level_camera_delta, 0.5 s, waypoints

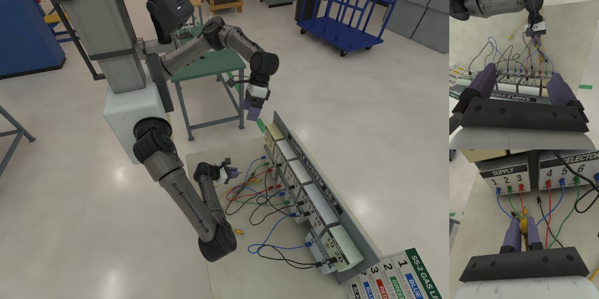R -4 860 614, 83 47 30, 34 0 -94, 15. L 63 509 641, -27 92 -29, -8 28 96, 94. Base. Camera 1033, -5 74 67, 100 6 0

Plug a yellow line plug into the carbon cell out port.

R602458530500507500485 L500500500500500500500 B500500500
